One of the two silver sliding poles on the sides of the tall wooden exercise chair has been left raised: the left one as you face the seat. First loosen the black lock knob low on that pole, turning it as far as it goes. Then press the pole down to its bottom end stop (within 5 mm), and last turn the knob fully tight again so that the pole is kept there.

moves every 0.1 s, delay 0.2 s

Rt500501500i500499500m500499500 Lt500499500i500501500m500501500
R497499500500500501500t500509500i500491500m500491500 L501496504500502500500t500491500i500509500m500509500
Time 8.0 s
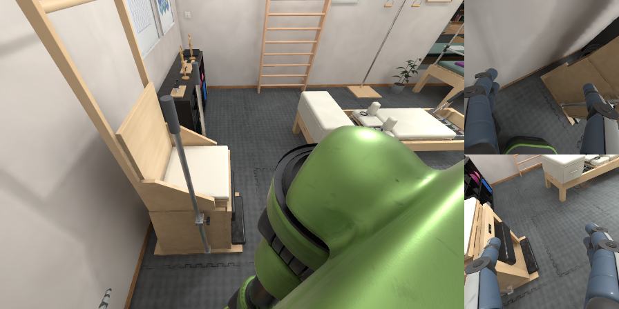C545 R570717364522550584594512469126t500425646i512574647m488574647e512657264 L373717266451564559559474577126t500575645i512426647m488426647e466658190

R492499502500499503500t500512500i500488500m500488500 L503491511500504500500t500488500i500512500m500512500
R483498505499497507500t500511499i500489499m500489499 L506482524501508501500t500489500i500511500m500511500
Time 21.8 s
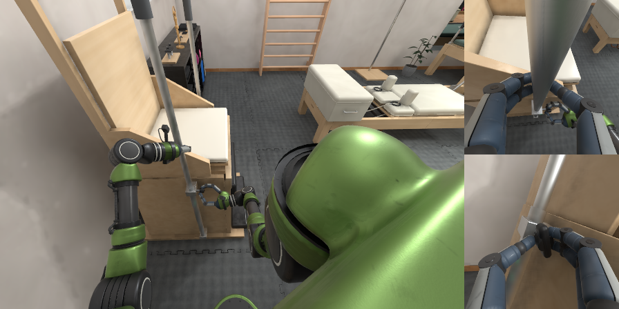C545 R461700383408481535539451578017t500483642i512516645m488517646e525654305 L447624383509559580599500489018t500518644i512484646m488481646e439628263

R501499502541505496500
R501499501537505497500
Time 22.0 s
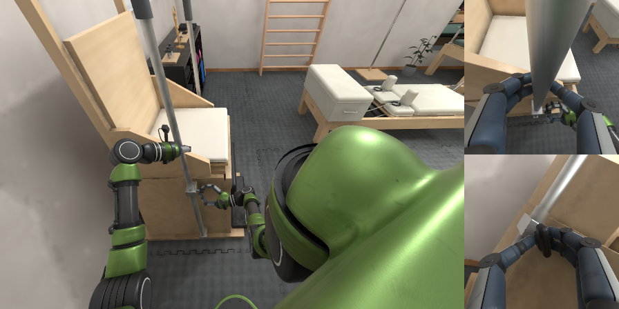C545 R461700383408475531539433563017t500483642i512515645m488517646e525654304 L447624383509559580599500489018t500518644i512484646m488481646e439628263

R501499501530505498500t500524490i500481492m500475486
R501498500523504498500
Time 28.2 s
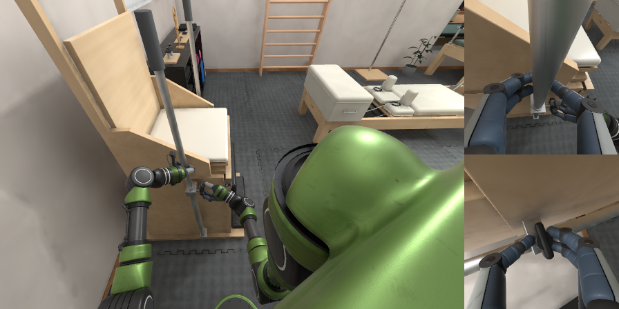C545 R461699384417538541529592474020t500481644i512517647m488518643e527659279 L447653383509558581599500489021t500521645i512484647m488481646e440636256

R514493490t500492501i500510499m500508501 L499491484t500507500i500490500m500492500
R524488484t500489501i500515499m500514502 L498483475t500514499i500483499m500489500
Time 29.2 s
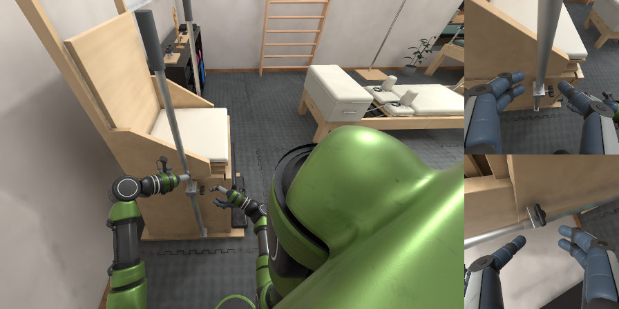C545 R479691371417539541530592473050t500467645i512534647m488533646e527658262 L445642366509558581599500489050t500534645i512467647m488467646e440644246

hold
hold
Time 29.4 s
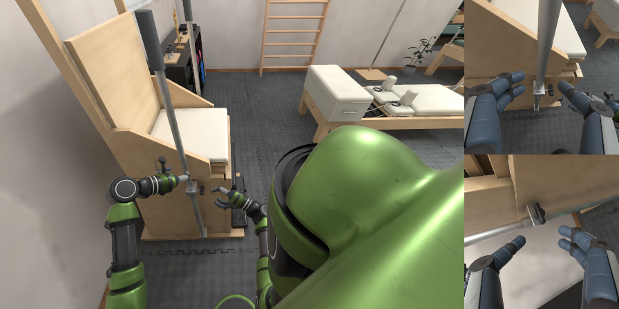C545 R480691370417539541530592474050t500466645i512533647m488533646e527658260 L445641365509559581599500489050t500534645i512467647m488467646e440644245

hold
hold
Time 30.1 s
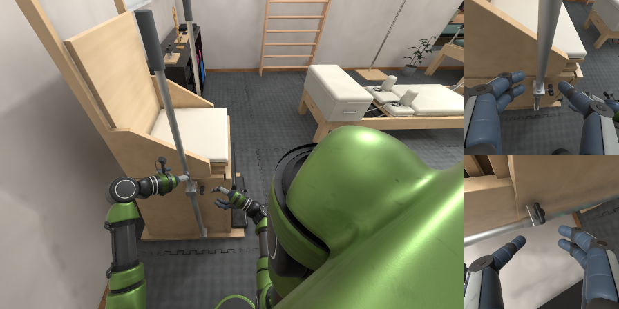C545 R480691370417539541530592474050t500466645i512533647m488533646e526658260 L445641365509559581599500489050t500534645i512467647m488467646e440644245

done
